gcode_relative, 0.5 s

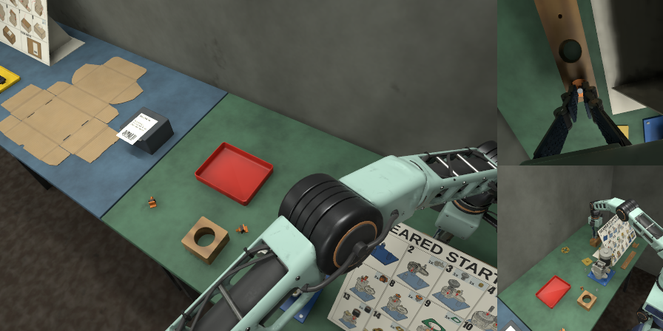R 651 -235 939, -1 0 -100, -100 -1 1, 11. Base. Camera 163 -159 1719, 45 42 -79, 58 -81 -10

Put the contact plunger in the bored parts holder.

G91 G1 X0.0 Y0.0 Z-10.4 A0.0 B0.0 C0.0 S7.5
